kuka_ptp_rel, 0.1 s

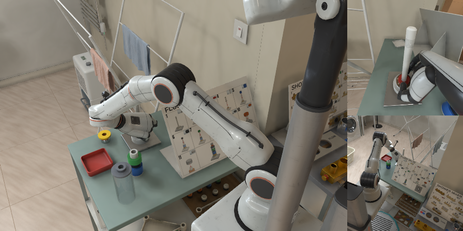R joints -15 55 78 -71 84 149, 729 -24 63, 40 -26 -88, -54 -84 0, 19, tips 24 36 155, 24 91 157, 9 61 92, -14 58 83, -30 58 74. Torso joints 587. Base. Camera -233 575 1035, 60 -50 -62, -65 -76 -3

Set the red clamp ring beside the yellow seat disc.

PTP_REL {A1 0.02, A2 -0.98, A3 0.08, A4 -0.08, A5 0.77, A6 -0.98}
GRIP(3.7)
